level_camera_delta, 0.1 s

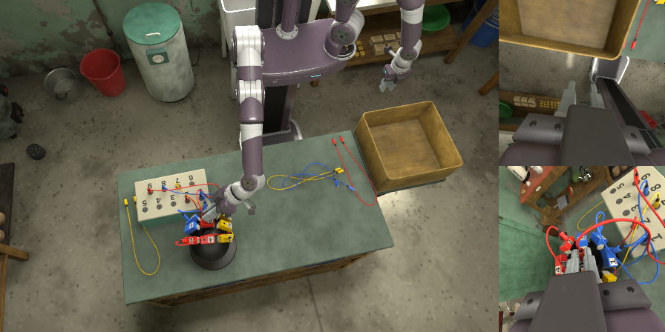R -139 1177 339, -70 64 -32, -6 40 92, 11. L 578 1195 897, -2 100 0, -98 -2 -19, 26. Base. Camera 1446, 1 91 41, 100 -1 0

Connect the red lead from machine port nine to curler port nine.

R500506497500499499489 L500500499500500500500 B500500500
